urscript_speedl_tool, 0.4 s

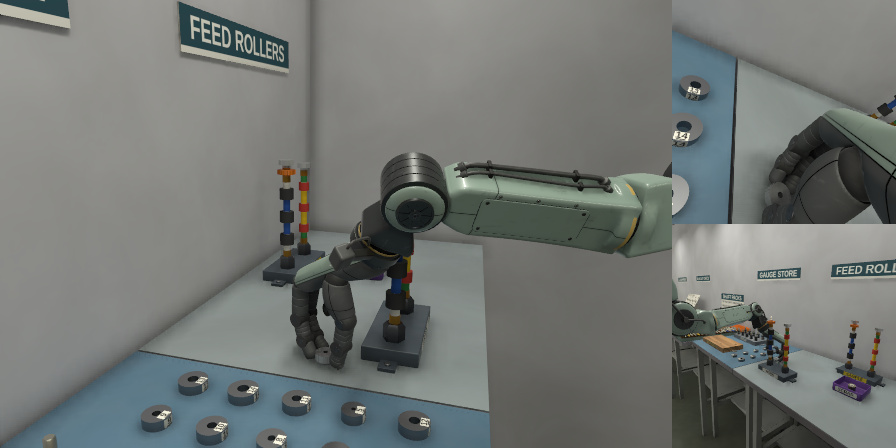R -10 318 595, 1 100 0, -68 1 73, 22, tips 20 32 150, 31 73 151, 8 73 150, -13 49 80. Base. Camera 338, 0 23 97, 100 -2 0

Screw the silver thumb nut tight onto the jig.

speedl(in_tool([0.019, -0.032, -0.125, 0.00, 0.00, -0.26]), a=5)
rq_move(244)
set_thumb([0.003, 0.032, -0.010])
set_index([-0.001, -0.015, -0.005])
set_middle([-0.002, -0.016, -0.008])
set_ring([0.000, 0.000, -0.014])
set_base([0.000, 0.000, 0.000])
